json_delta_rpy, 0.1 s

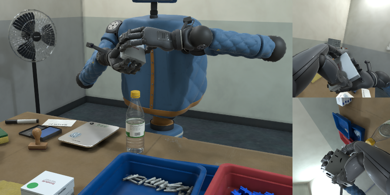R 488 243 358, 4 78 63, 46 54 -70, 81, tips 16 3 124, 29 101 124, 6 100 125, -17 101 121. L 479 258 369, 5 -87 -49, -88 19 -43, 81, tips 17 2 124, 28 -96 125, 6 -96 125, -17 -96 121. Camera 1238 995 500, -71 -64 -28, -67 74 1

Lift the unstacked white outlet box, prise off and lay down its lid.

{"right": {"grip": 0.68}, "left": {"position": {"x": -0.1, "y": 4.7, "z": 3.3}, "grip": 0.69}}
